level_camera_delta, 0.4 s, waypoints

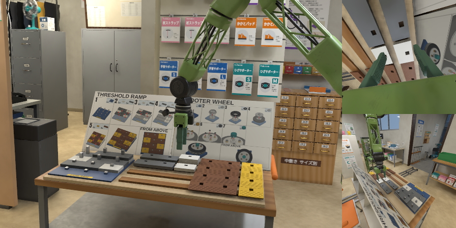R 54 385 1350, -1 100 1, 24 0 97, 70. Base. Camera 478, 1 19 98, 100 -3 0

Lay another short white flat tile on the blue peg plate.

R555521498500500499500 B500500500
